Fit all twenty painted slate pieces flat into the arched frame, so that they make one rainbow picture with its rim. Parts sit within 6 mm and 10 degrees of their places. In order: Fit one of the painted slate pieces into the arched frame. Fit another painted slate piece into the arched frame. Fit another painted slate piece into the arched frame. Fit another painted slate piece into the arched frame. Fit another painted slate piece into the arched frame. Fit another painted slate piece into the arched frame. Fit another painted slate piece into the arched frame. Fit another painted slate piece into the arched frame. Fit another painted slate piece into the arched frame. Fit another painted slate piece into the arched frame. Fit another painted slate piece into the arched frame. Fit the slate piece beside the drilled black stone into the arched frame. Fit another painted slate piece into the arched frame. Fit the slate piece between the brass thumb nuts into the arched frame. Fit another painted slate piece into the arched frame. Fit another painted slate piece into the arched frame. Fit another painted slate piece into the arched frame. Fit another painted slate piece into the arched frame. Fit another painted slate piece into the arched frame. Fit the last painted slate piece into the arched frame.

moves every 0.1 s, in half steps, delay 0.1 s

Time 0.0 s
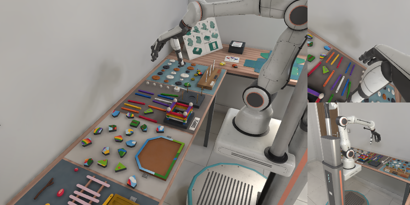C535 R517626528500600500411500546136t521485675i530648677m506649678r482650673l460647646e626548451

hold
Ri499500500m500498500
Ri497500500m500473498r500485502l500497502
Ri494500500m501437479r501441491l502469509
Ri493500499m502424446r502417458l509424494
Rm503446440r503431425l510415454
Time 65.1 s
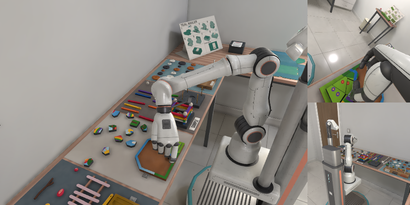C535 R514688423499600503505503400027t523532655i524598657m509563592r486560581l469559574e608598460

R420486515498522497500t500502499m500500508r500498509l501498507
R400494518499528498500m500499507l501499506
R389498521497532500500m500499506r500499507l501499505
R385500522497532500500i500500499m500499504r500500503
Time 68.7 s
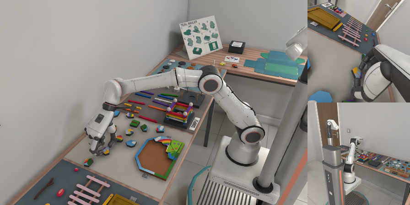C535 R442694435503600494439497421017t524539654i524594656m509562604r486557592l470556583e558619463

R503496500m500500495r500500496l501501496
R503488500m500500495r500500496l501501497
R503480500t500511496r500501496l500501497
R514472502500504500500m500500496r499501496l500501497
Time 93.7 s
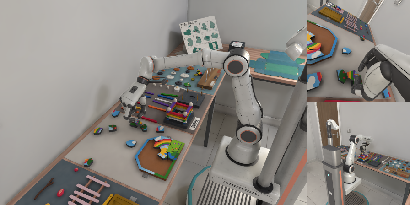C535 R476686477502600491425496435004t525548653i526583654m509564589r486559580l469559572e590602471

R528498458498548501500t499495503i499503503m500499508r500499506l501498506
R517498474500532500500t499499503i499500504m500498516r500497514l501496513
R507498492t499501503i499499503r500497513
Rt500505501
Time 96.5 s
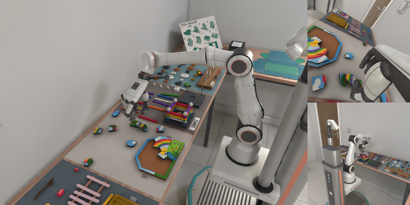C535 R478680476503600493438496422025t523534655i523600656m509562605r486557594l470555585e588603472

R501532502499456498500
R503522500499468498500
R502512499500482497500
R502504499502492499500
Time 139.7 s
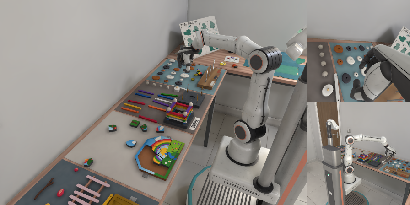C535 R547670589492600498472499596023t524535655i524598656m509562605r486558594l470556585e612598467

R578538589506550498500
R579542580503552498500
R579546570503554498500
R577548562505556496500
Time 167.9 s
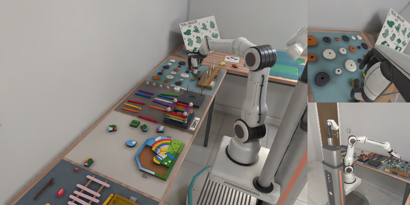C535 R564682605492600503490496599023t523535655i524598656m509562606r486557594l470555585e611599473

R543510561502546499500t500499499
R552510540503546498500
R556508517503542498500
R556508499503538498500
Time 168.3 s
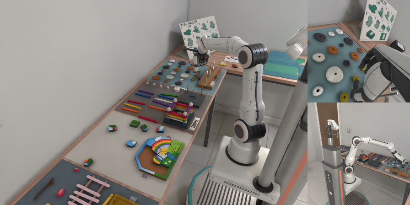C535 R574685617493600505524497597026t523533655i523599656m509562606r486557594l470555585e607601484

R545506492503530498500
R529502492503520498500
R513500494
R505500496
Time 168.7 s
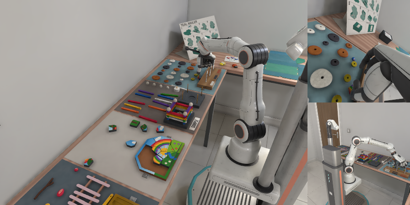C535 R582686616494599508542495590026t523533655i523599656m509562606r486557594l470555585e608601483

R502498499499500498500
hold
hold
R496496501499504498500t500505500i500497500
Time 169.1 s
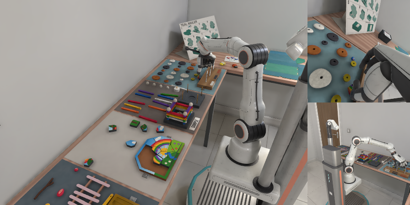C535 R582686616495600508542495590026t523533655i523599656m509562606r486557594l470555585e608601484

R487494503498512497500t501510500i501492500
R477490506495524494500t500503500i500499500
R469488506494536492500t500502499i500498499m500500498r500500498l501500499
R468488502491544489500t500498500i500497500m499500500r500501500l501500500
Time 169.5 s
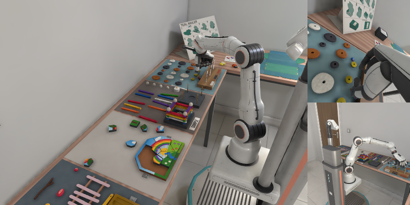C535 R579684617499600506554496584017t524540655i524595657m509562606r486557594l470555585e605602487

R473492495489550486500t501502500
R484496482489556486500t501503500i501496500m500500501r500500501
R495502471487558487500t501504500i501495500
R507506464487552487500t500503500
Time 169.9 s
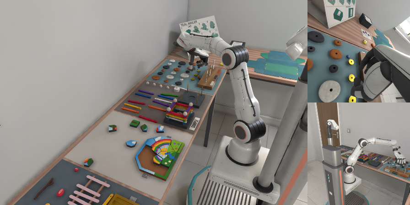C535 R575683615508600498582495557013t525541654i525591657m509562605r486557594l470555585e595610500

R515512460489546489500t500502500i500497500
R519512462490536490500t500502500
R519510470492526493500t500500499i500497499r500500499
R511506481495514497500t500504498i501494497m500500496r500500496l500501497
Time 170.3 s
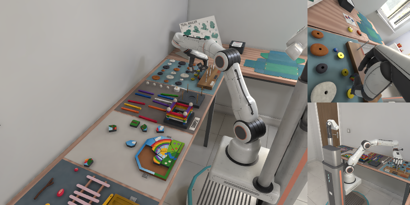C535 R578685607513599488595491529009t525544654i525588657m509562605r486557594l470555585e589617509

Rt499500500i500499500m499500500r500500499l500500499
R502498496t500501501i500502501m500500501r500500501l500500501
R503498498
hold
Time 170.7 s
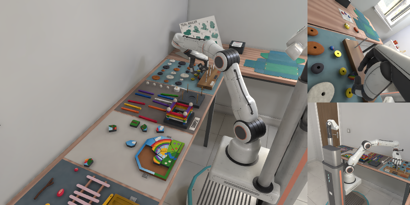C535 R579686605513598486596491526007t524546654i525587656m509562605r486557593l470555584e589618510

hold
hold
R503498498
hold
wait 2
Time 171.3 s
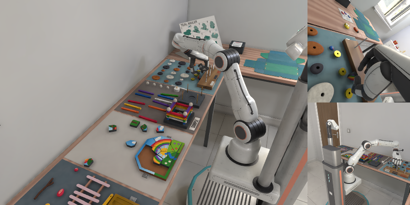C535 R579686605513598486596491526007t525546655i525587656m509562605r486557594l470556585e589617510

R500504497
R500510497
R499516498
R499516498
R500514497
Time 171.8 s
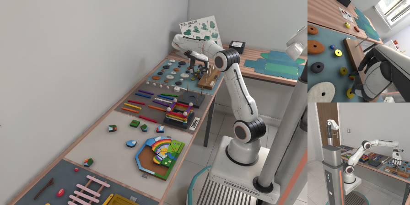C535 R579688605513598486596491526007t525546655i525587656m509562605r486557594l470556585e589618510

R502510499t500503500i500497500
R502506499t500505500i500495500
R503502498
R503500498t500503500i501495500
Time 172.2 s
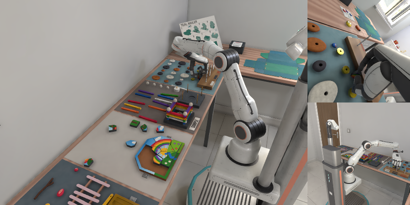C535 R579691605513598486596491526003t525548655i525585657m509562605r486557594l470556585e588618510

Rt500503500i501495500
Rt500499499i500499499
Rt500503498i500497498m500500497r500500497l501500497
Rt501507496i501494496m500499495r500500496
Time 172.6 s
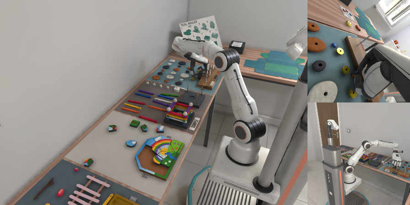C535 R580691605513598486596491526000t525550655i526581657m509562605r486557594l470556585e589618510

Ri501493496r500500496l501501496
R500496497t501508497i501492497m500500495r500500496l501501496
R499486498m500500495r500500496
R494474499t501508497r500501496l501501497
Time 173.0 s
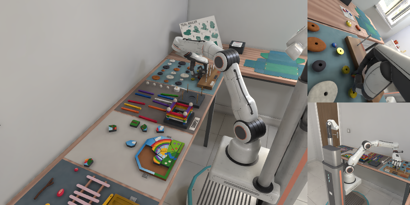C535 R580691605513598486596491526000t525551654i526580656m509561600r486557589l470556580e589618510

R479464493500492500500m500500496r500501496l500501497
R461462483498484501500m500500496r500501496l500501497
R443462461498472504500m500500496r499501496l500501497
R436468438498460507500m500501496r499501496l500501497
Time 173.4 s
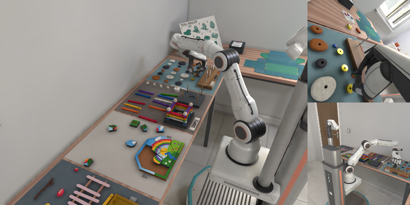C535 R575685604514598486595491531000t524551654i526580656m509561594r486558584l470558576e588617508

R431472419496450508500
R429474411496446508500m500502498r500502498l500501498
R427480405495442509500
R429486403493442508500
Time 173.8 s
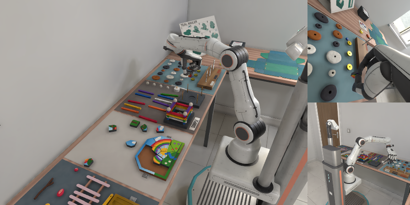C535 R559679588514598488577497563000t524551654i526580656m509563590r486559580l469559573e592606490

R427494405492442506500r499502499
R423500403491442507500
R423500403489442506500
R420498402489440506500
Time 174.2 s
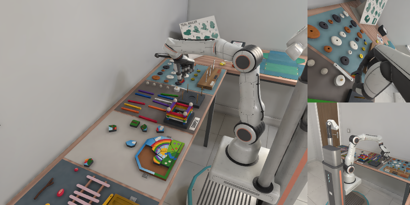C535 R543678567515598489543503590000t524551654i526580656m509563589r485561579l469560572e600600474

R420498405488440504500
R420498405488440504500
R420498402488440501500
R423498403488442501500
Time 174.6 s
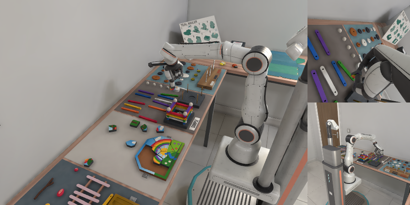C535 R525678546519598490498511599000t524551654i526580656m509563589r485561579l469560572e606598466

R423498403488442501500
R424498397487438500500
R427498397489440499500
R427498395490440497500
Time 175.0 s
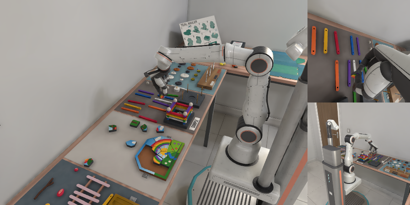C535 R508678524526596493455518587000t524551654i526580656m509563589r485561579l469560572e607598464

R430498395489440496500
R433500395489440496500
R432500391491438495500
R433500390492438493500
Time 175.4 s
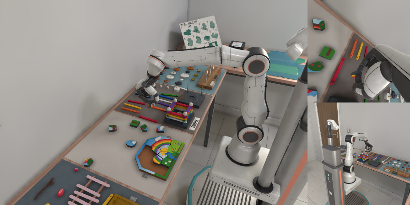C535 R493678502532595501422526557000t524551654i526580656m509563589r485561579l469560572e602599464

R437500392493440495500
R439500387495440494500
R442500388497440492500
R442506388497440492500
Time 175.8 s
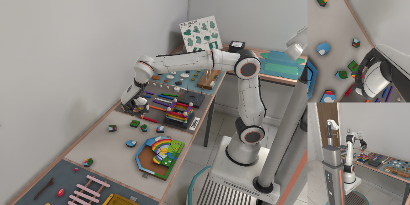C535 R479678478535592515407533515000t524551654i526580656m509563589r485561579l469560572e591601462

R444516387497440492500
R444526384498440491500
R449530387499442493500
R453530395501446494500
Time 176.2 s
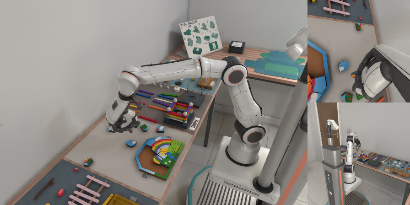C535 R466681453531590531412540473000t524551654i526580656m509563589r485561579l469560572e576607457

R459526410501452494500
R468524424501460494500
R478520449500472497500
R486516470500482500500
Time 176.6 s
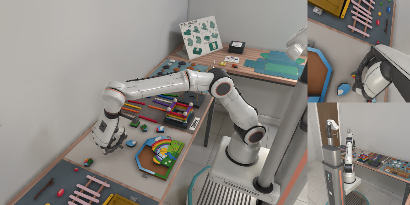C535 R457687433523587543430546445000t524551654i526580656m509563589r485561579l469560572e563616449

R493508488
hold
hold
hold
